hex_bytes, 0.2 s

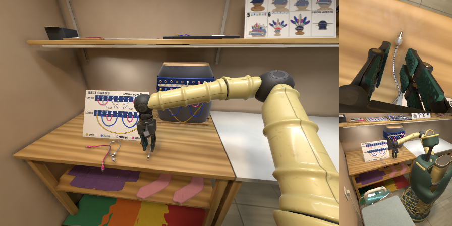R -105 430 453, 1 100 0, -99 1 12, 28. Head -9 28. Camera 1289, 0 47 88, 100 0 0

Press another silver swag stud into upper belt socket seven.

7F58018118038037F7D4D800800
